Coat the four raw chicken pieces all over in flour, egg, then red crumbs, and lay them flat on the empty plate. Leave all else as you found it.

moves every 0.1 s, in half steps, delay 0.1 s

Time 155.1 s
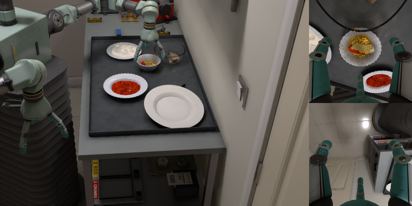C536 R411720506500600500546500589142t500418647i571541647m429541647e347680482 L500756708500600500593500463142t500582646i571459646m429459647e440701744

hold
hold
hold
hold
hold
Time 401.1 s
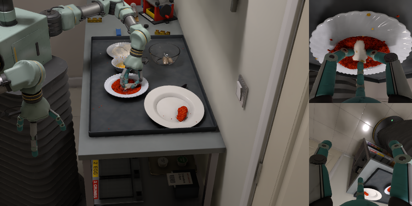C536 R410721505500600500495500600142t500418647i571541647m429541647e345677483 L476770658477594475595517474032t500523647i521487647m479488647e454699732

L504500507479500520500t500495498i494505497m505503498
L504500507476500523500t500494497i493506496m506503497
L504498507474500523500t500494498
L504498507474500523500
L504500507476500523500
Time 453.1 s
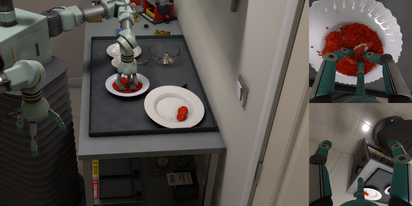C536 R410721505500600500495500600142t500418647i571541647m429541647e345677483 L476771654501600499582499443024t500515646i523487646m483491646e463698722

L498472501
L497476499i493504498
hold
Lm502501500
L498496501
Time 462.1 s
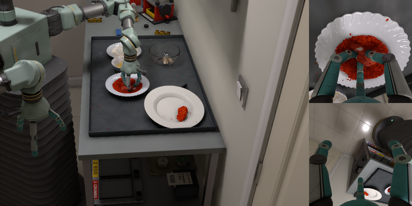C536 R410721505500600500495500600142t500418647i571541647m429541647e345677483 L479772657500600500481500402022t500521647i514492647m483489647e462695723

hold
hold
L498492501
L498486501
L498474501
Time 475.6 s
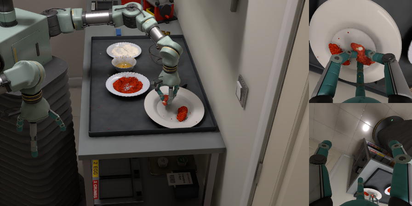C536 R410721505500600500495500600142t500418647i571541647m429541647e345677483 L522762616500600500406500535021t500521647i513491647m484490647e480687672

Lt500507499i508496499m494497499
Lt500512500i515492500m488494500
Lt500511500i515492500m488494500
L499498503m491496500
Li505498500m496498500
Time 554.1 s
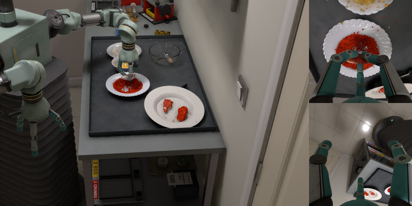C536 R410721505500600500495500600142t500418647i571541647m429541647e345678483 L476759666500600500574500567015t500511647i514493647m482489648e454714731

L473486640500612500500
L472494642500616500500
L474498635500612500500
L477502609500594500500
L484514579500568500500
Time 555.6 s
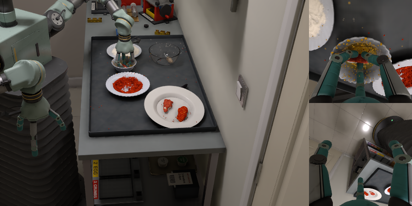C536 R410721505500600500495500600142t500418647i571541647m429541647e346678483 L470770702500600500595500469015t500511647i514493647m483489648e426685751

L486488490
L486488490
L492492496
L501498502
L508504510
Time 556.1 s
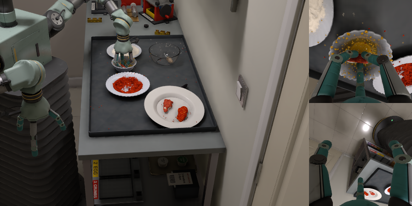C536 R410721505500600500495500600142t500418647i571541647m429541647e346678483 L468769701500600500595500469015t500511647i513493647m483489648e426685751

L511508513
L508506510
L501504504
L495500497
L492500494
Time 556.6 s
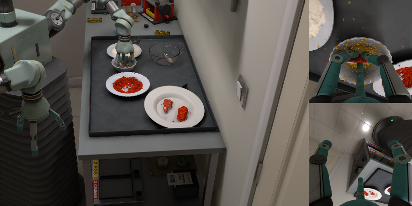C536 R410721505500600500495500600142t500418647i571541647m429541647e346678483 L470771703500600500595500469015t500511647i513493647m483489648e426685751

L492498494
hold
hold
hold
hold
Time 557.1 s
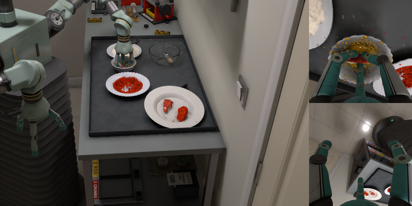C536 R410721505500600500495500600142t500418647i571541647m429541647e346678483 L469771702500600500595500469015t500511647i513494647m483489648e426685751

hold
hold
L497494499
L497486499
L497468499
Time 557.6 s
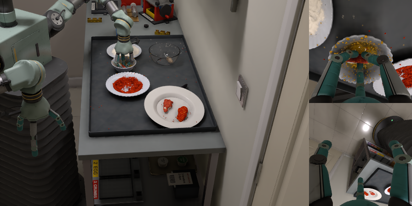C536 R410721505500600500495500600142t500418647i571541647m429541647e346678483 L469771702500600500595500469015t500511647i513494647m483489648e426685751

L497450499499502498500
L500430494499506498500
L502420482500514500500
L513432451500534500500
L523456418500556500500
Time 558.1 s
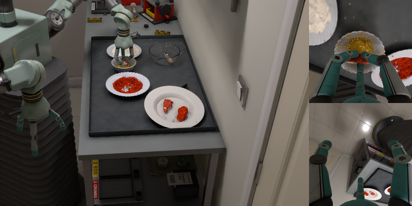C536 R410721505500600500495500600142t500418647i571541647m429541647e346678483 L469761701500600500594500466015t500511647i513493647m483489648e424683751

L535478389500576500500
L540492373500586500500e628652430
L541496364498592501500
L541496360500594500500
L539498358500594500500
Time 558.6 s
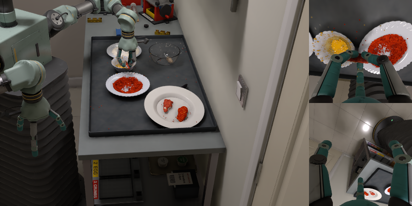C536 R411721505500600500495500600142t500418647i571541647m429541647e346678483 L476756680500600500567500426015t500511647i513493647m483489648e443703742

L538502363502592499500
L533520384500578500500
L525542411500560500500
L514562449500538500500
L505572477
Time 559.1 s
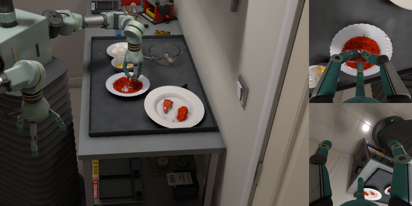C536 R410721505500600500495500600142t500418647i571541647m429541647e345678483 L484759655500600500515500401014t500511647i513493647m483489648e462716720

L502560493
L501540497
L503516495
L504500494
L498494501
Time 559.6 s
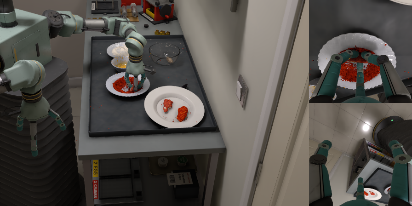C536 R410721505500600500495500600142t500418647i571541647m429541647e345678483 L485770651500600500507500400014t500511647i513493647m483489648e463722717

L490496508
L477502518
L468506525
L469506527
L475506521
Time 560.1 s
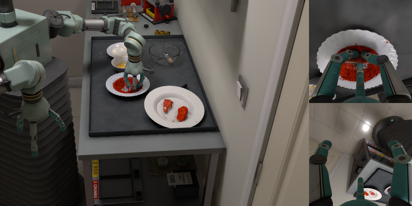C536 R410721505500600500495500600142t500418647i571541647m429541647e345678483 L483770653500600500507500400014t500511647i513493647m483489648e461721719

L485502513t500501499i500499499m503503498
Lt500511500i507495500m497499499
Lt500517499i511492500m493497499
Lt500515499i511492500m492497499
Lt500510499
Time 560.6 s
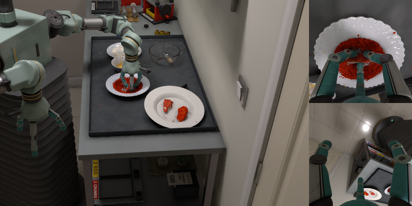C536 R410721505500600500495500600142t500418647i571541647m429541647e345678483 L480771656500600500507500400027t500521647i518490646m480488647e459721722

Lt500503500i503498500m497499500
hold
hold
hold
hold
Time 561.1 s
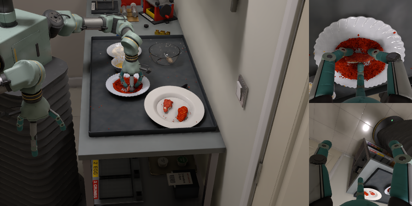C536 R410721505500600500495500600142t500418647i571541647m429541647e345678483 L480771656500600500507500400042t500529646i525485646m475486647e459721722

hold
hold
hold
L496488501
L492476503
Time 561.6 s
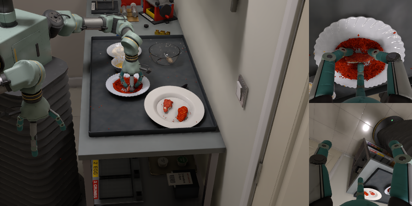C536 R410721505500600500495500600142t500418647i571541647m429541647e345678483 L480771656500600500507500400042t500529647i525485646m475486647e459721722

L480452509
L467436515
L464436518
L465450516
L477470512
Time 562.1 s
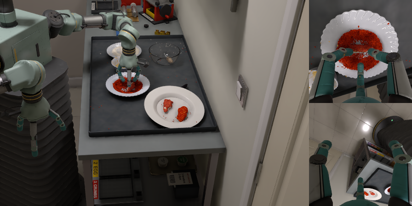C536 R410721505500600500495500600142t500418647i571541647m429541647e345678483 L477763657500600500507500400042t500529647i525485646m475486647e459717724

hold
hold
hold
hold
hold
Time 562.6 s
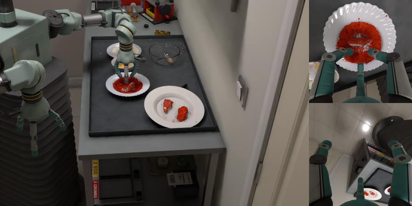C536 R410721505500600500495500600142t500418647i571541647m429541647e346678483 L474759659500600500507500400042t500529647i525485646m475486647e458715726

hold
hold
hold
hold
hold
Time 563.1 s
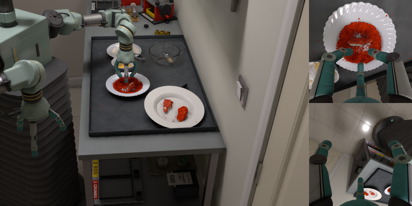C536 R410721505500600500495500600142t500418647i571541647m429541647e345678483 L474759659500600500507500400042t500529647i525485646m475486647e458715726

hold
hold
hold
hold
L503500495504488494500t500503500i503499500m498498500
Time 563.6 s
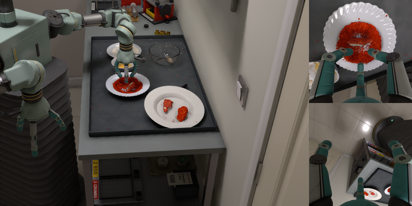C536 R410721505500600500495500600142t500418647i571541647m429541647e345678483 L474759659500600500507500400042t500529647i525485646m475486647e458715726

L508502487509474490500
L518508473520450483500e545496445
L526514464526434477500e561482416
L528518463529430473500e563472411
L523522469526440477500e554468421
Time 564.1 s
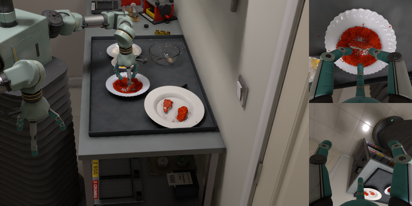C536 R410721505500600500495500600142t500418647i571541647m429541647e346678483 L476761656506599509529507404048t500532647i528484646m473484647e464714719

L515526482516460484500e533480447
L506532494e516490472
L500528500503492497500e507496489
L497520503500496500500e503498495
L492510503500494500500e502498499
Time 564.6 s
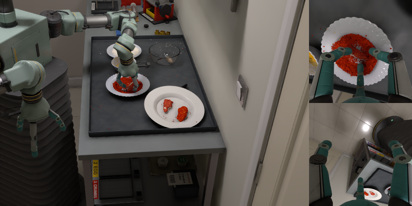C536 R410721505500600500495500600142t500418647i571541647m429541647e345678483 L480766652512597523555513417048t500532647i528484646m473484647e470711709

L489508504500492500500e501498502
L485506505500490500500e500500500
L483508506500488500500e500500500
L484508508500488500500e500498500
L484508508500488500500e500498500
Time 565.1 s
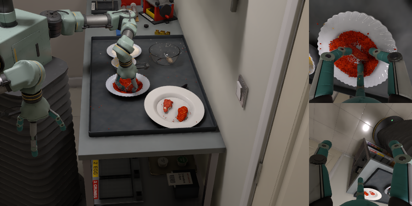C536 R410721505500600500495500600142t500418647i571541647m429541647e345678483 L478769653510597524559513420048t500532647i528484646m473484647e470710709

L485506507500490500500e501494502
L489504504500492500500i499500500e502494499
hold
L496500501
hold
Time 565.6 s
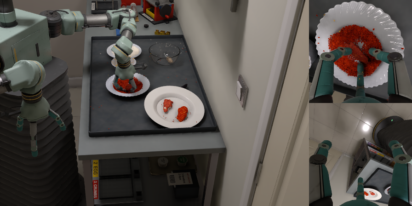C536 R410721505500600500495500600142t500418647i571541647m429541647e345678483 L476770654509597525564513425048t500532647i528484646m473484647e470709709

Li499501501
hold
hold
hold
hold
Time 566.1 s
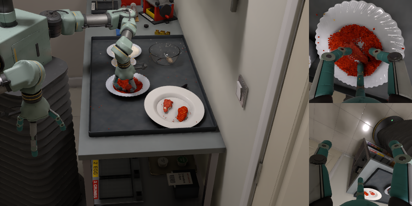C536 R410721505500600500495500600142t500418647i571541647m429541647e345678483 L476770654509596525565513425048t500532647i528484647m473484647e470709709

Li499501499
hold
hold
hold
hold
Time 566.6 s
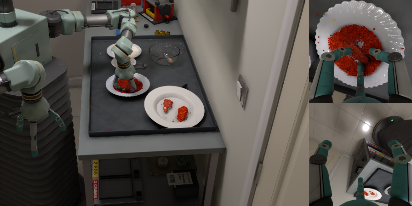C536 R410721505500600500495500600142t500418647i571541647m429541647e345678483 L476770654509596525564513425047t500532647i527484646m473484647e470709709

L500498500503504497500t500498500i497501500m502502500
L500498500509510495500t500489500i491505500m510506500
L502498499511514494500t500488500i490506500m511506500
L503498501511516494500t500488500i490506500m511506500
L503498501511516496500t500488500i489507500m511506500e513480477
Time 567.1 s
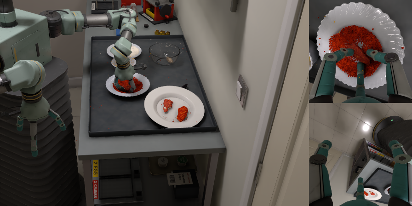C536 R410721505500600500495500600142t500418647i571541647m429541647e345678483 L476770654512595528562515423032t500523647i522487647m479488647e471708707

L503500501511516494500t500498500i497502499m503502499
L501500502513516494500t500496498i494504497m505504497e515474470
L501500502513514494500t500495498i493504497m506504497
L501500502515510493500
L499500503516506490500e517476456
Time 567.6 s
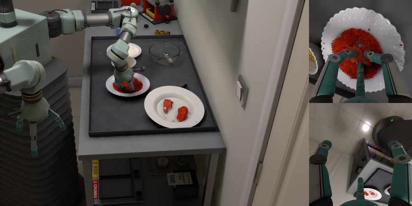C536 R410721505500600500495500600142t500418647i571541647m429541647e345678483 L477770654519592534554519418019t500517647i516490647m485491647e474704703

L498502501520502489500
L497500503521500487500e523466435
L496502501523500486500i496503498
L497500499519500487500
L497500499514500491500
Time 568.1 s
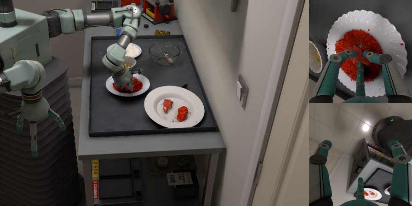C536 R410721505500600500495500600142t500418647i571541647m429541647e345678483 L477770654526585545553526420016t500515647i515491647m486491647e477699693

hold
hold
hold
hold
hold
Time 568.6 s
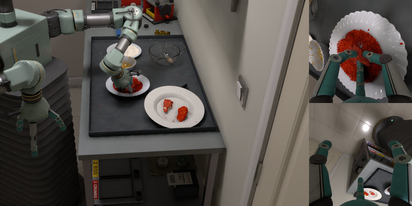C536 R410721505500600500495500600142t500418647i571541647m429541647e345678483 L477770654529581550555529421016t500515647i515491647m487491647e479697687

hold
L501500502
hold
hold
hold
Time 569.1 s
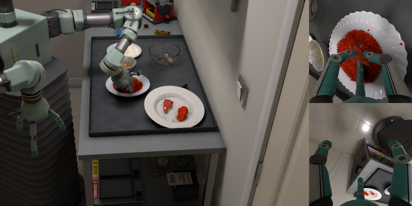C536 R410721505500600500495500600142t500418647i571541647m429541647e345678483 L477771654529581550555529421016t500515647i515491647m487491647e479697687

hold
hold
hold
hold
hold
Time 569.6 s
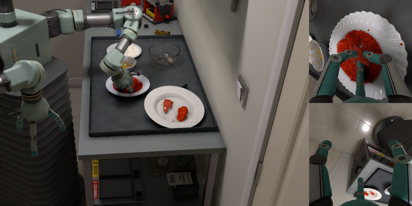C536 R410721505500600500495500600142t500418647i571541647m429541647e345678483 L477771654529581550555529421016t500515647i515491647m487491647e479697687

hold
hold
hold
L499490503e501484496
L499478503e501468496
